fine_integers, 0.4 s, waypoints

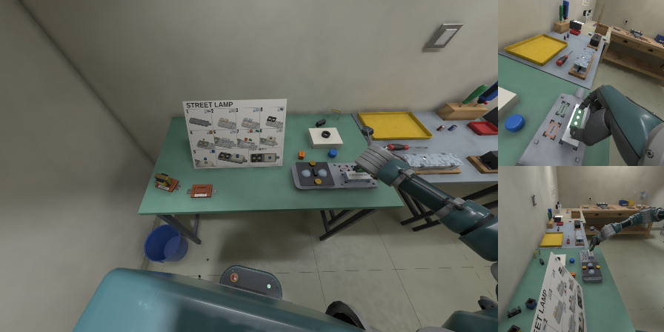R 582 -362 957, 37 8 -93, 22 -97 0, 23, tips 15 20 124, 16 71 125, 6 45 63, -10 43 56, -22 42 51. Base. Camera 124 9 1511, 56 12 -82, 20 -98 0
58204,-36201,95673,-30244,-3444,-5927,2292,1497,2010,12436,1556,7142,12537,615,4461,6263,-1003,4316,5573,-2198,4203,5053,0,0,0

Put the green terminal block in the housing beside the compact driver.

63357,-38863,93882,-30273,-3604,-5952,775,1657,3847,12038,1691,5241,12038,615,4413,6286,-1031,4269,5591,-2163,4209,5035,-1,-9,-1
